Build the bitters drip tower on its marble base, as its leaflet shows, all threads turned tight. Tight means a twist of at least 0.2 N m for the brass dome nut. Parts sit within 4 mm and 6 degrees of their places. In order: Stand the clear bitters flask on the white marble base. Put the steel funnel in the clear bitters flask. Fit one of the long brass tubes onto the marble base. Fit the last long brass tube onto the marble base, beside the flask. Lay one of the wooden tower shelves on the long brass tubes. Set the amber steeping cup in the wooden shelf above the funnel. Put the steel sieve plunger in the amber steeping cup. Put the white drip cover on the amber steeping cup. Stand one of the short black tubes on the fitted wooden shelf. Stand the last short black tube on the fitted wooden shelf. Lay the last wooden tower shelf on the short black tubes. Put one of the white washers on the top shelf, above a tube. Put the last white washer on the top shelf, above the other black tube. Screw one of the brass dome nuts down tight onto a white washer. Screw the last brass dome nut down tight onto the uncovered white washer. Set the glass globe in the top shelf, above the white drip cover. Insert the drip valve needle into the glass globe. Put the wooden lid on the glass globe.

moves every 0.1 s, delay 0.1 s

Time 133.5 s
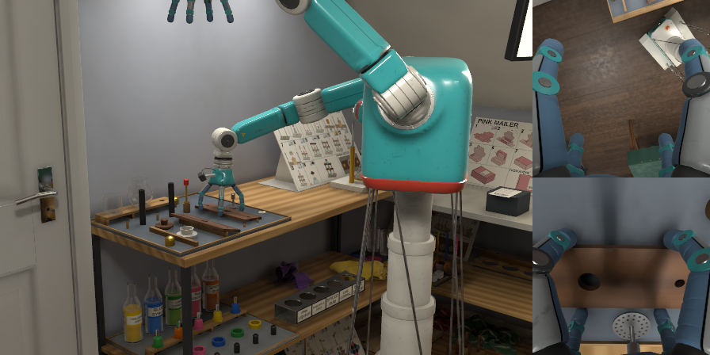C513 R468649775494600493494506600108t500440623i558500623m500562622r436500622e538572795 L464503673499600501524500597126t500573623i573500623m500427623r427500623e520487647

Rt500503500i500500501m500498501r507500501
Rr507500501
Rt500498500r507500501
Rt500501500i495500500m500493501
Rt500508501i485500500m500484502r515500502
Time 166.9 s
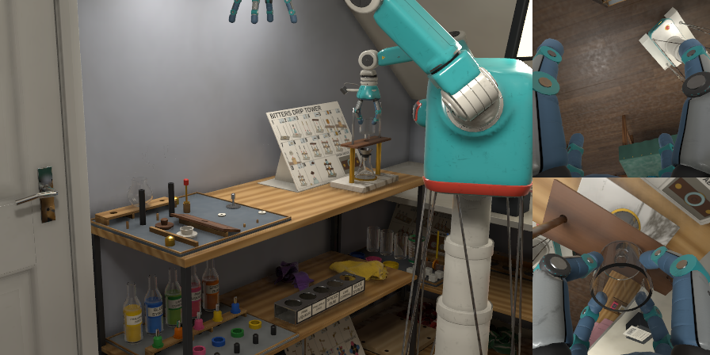C513 R594596870500600499583500556050t500468623i532500623m500532623r468500623e657530838 L500503667499600501525500597126t500573623i573500623m500427623r427500623e558486641

R500503500i483499495m501483494r516499495
R500504500i484499495m501483495r516499495
R500504499i483499495m501483495r516499495
R501504499i483499495m501483495r516499495
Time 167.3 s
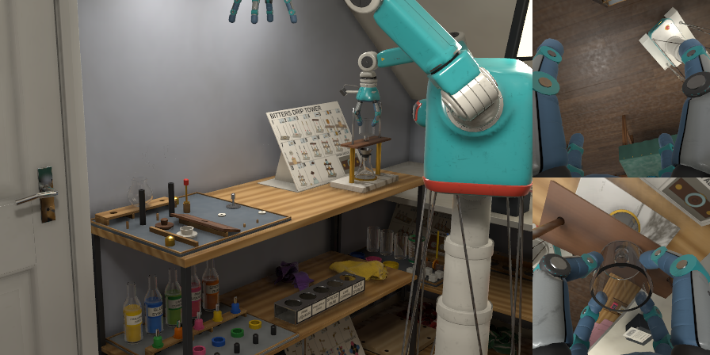C513 R594598871500600500583500556050t500468623i532500623m500532623r468500623e657531839 L500503667499600501525500597126t500573623i573500623m500427623r427500623e558486641

R501504499i483499495m501483494r516499495
R501504500i483499495m501483494r516499495
R501504500i483499495m501483494r516499495
R501504500i483499495m501483495r516499495
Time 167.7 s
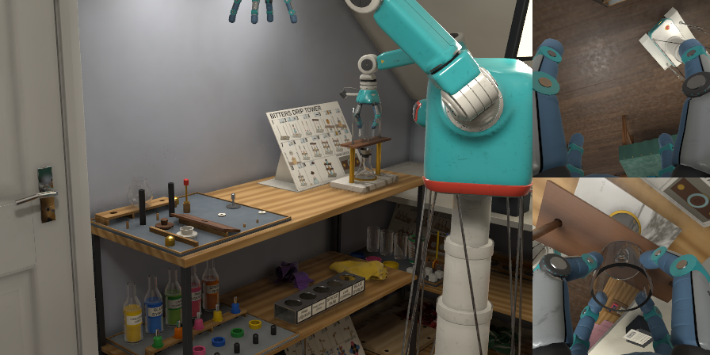C513 R594600871500600500583500556050t500468623i532500623m500532623r468500623e656532839 L500503667499600501525500597126t500573623i573500623m500427623r427500623e558486641

R501504500i483499495m501483495r516499495
R501503500i483499495m501483495r516499495
R501503499i483499495m501483494r516499495
R500503499i483499495m501483494r516499495
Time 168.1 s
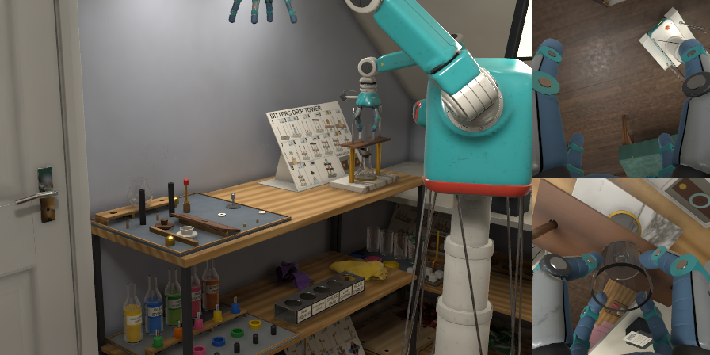C513 R594602871500600500583500556050t500468623i532500623m500532623r468500623e656532839 L500503667499600501525500597126t500573623i573500623m500427623r427500623e558486641

R500502500i483499495m501483494r516499495
R501498500i483499495m501483495r516498495
Ri483498495m501483495r516498495
Ri483498495m501483495r516498495
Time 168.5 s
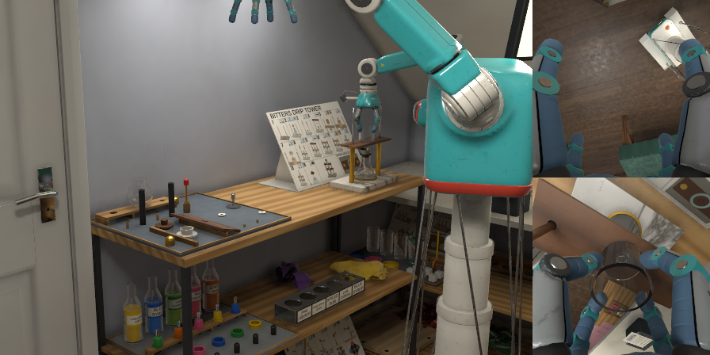C513 R594603871500600500583500556050t500468623i532500623m500532623r468500623e656533839 L500503667499600501525500597126t500573623i573500623m500427623r427500623e558486641

Ri483498495m501483495r516498495
Ri483498494m501483494r516498495
Ri483498495m501483494r516498495
R500499500t500507498i490499497m501490497r510499497
Rt500501500i498500500m500498500r502500500
Rt500499500i501500500m500501500r499500500
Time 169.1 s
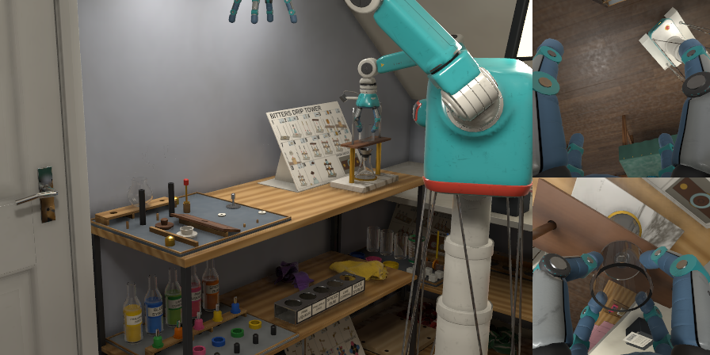C513 R594603871500600500583500556052t500467623i533500623m500533623r468500623e656533839 L500503667499600501525500597126t500573623i573500623m500427623r427500623e558486641

Rt500498500i502500500m500502500r498500500
Rt500497500i503500500m500503500r497500500
Rt500494500i506500500m500506500r494500500
Rm500506500r494500500
Rt500496500
hold
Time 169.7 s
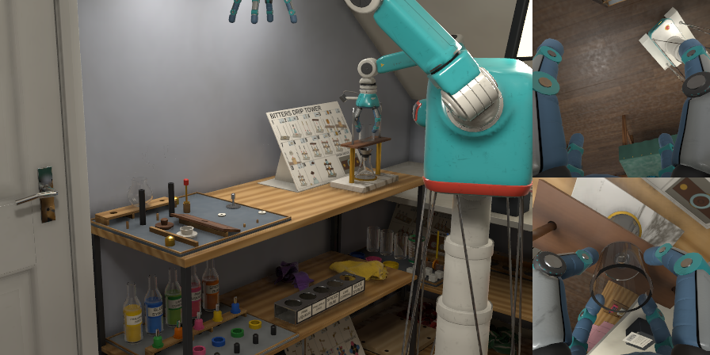C513 R593603871500600500583500556062t500462623i538500623m500538623r462500623e656533839 L500503667499600501525500597126t500573623i573500623m500427623r427500623e558486641

Rm500501500
R501496500
R501490500
R502482498
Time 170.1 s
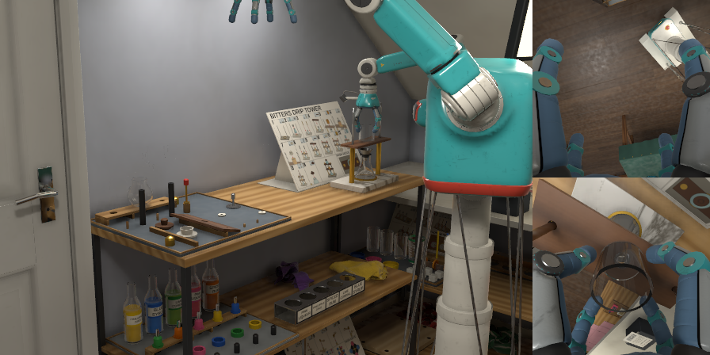C513 R594603871500600500583500556066t500460623i540500623m500540623r460500623e656533839 L500503667499600501525500597126t500573623i573500623m500427623r427500623e558486641

R504472494
R507469488t500507500i493500500m500493500r507500500
R513475478t500512500i488500500m500488500r512500500
R519487468t500512500i488500500m500488500r512500500
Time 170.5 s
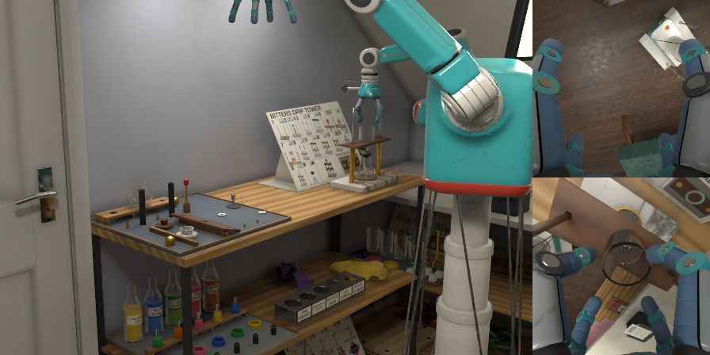C513 R595593868500600500583500556064t500461623i539500623m500539623r461500623e659527837 L500503667499600501525500597126t500573623i573500623m500427623r427500623e558486641

R525498460t500511500i488500500m500488500r512500500
R524505456t500503499i495500499m500496499r504500499
R519508458t500502500i498500500m500498500r501500500
R511510463t500502499i498500499m500498499r502500499
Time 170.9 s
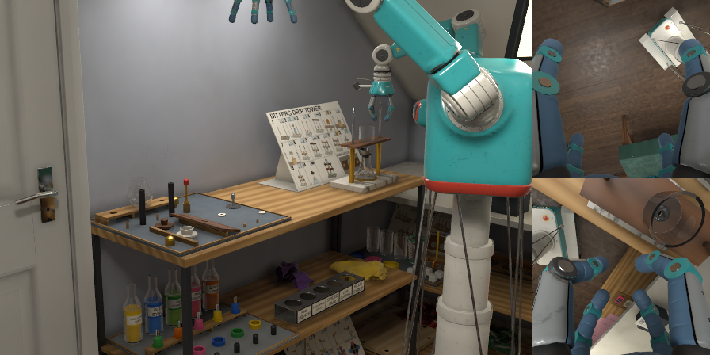C513 R604591852500600500583500556038t500475623i526500623m500526623r474500623e667512829 L500503667499600501525500597126t500573623i573500623m500427623r427500623e558486641

R500512468500499500500t500507498i492500497m500491497r509500497
R489514472t500502500i497500500m500497500r503500500
R477516476t500502499i496500499m500496499r504500499
R467517481t500498501i502500502m500502502r497500502
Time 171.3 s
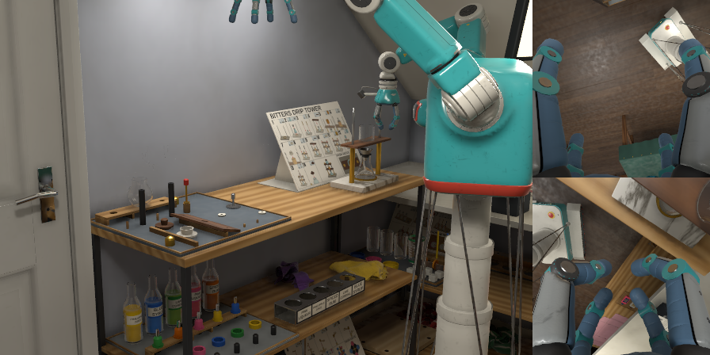C513 R604597837500600500583500556028t500479622i521500621m500521621r479500621e668510827 L500503667499600501525500597126t500573623i573500623m500427623r427500623e558486641

R458518486t500501500i498500500m500498500r502500500
R453519490t500506498i492500497m500492497r508500497
R450518492t500500501i499500500m500499500r501500500e457561517
R449518493500500500500t500498501i503500501m500503501r497500501
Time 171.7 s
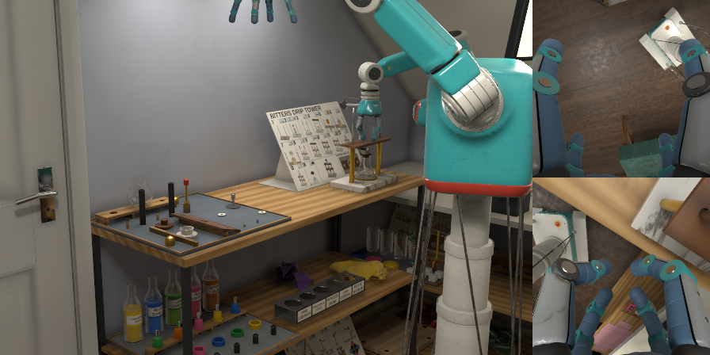C513 R587605831501600500583500556027t500480622i520500622m500520622r480500622e656533839 L500503667499600501525500597126t500573623i573500623m500427623r427500623e558486641

R450518494
R451518494
R450518494
R451517494
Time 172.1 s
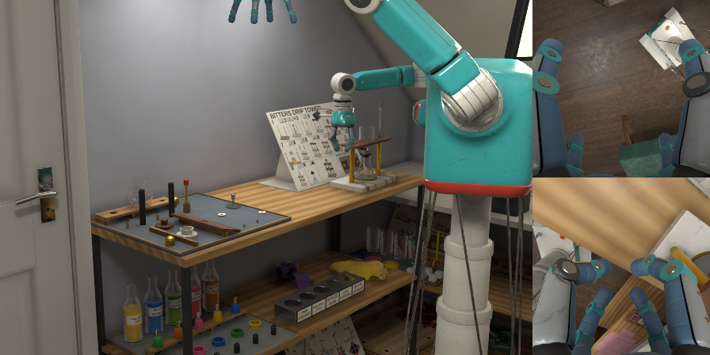C513 R565613829501600499583499556030t500478623i522500623m500522623r478500622e635553841 L500503667499600501525500597126t500573623i573500623m500427623r427500623e558487641

R455516494
R463513495
R475508497
R486504498
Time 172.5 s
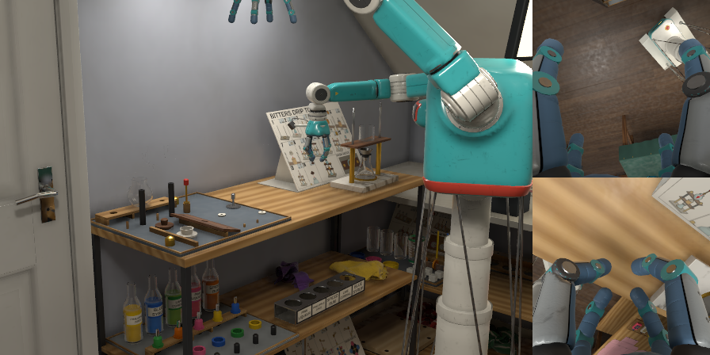C513 R545621827501600500583499556031t500478623i522500623m500522623r477500623e616563834 L500503667499600501525500597126t500573623i573500623m500427623r427500623e558487641

R495501499
R499499500500500500500
R501499500
hold
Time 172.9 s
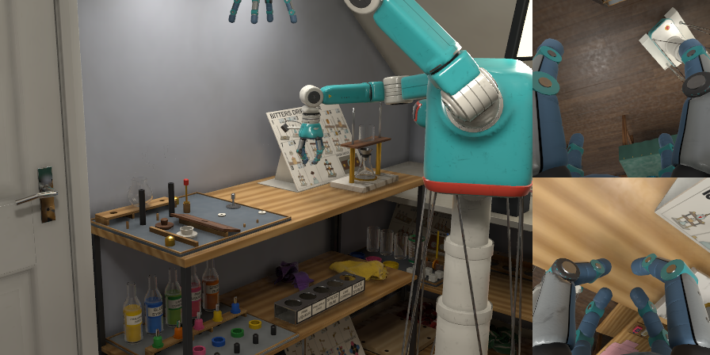C513 R541622827501600500583499556031t500478623i522500623m500522623r477500623e612564832 L500503667499600501525500597126t500573623i573500623m500427623r427500623e557487641

hold
hold
B507500506
B522500519
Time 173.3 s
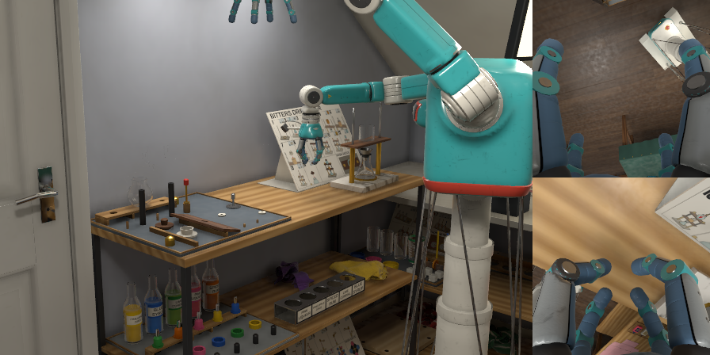C513 R541622827501600500582499557031t500478623i522500623m500522623r477500623e612564832 L500503667499600501525500597126t500573623i573500623m500427623r427500623e557487642

R497500500 B536501534
L492503499 B544502544
R497500499 L496501498 B545501547
B539503538
